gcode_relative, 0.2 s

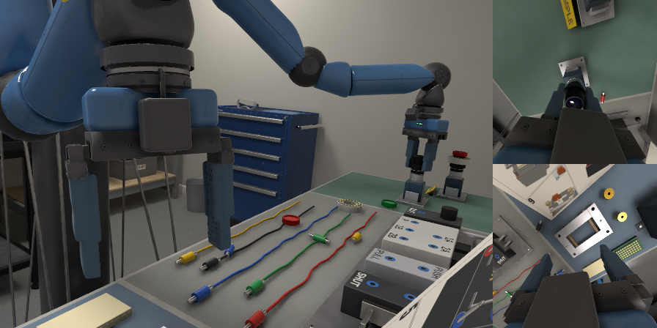R 496 -290 143, 14 -2 -99, -46 -89 -4, 94. L 565 549 103, 0 0 -100, 90 -44 0, 38. Base. Camera 701 -483 273, -54 82 -21, 83 56 7

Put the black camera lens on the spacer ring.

T2 G91 G1 X0.2 Y0.2 Z0.9 A0.0 B0.0 C-25.0 S0.5
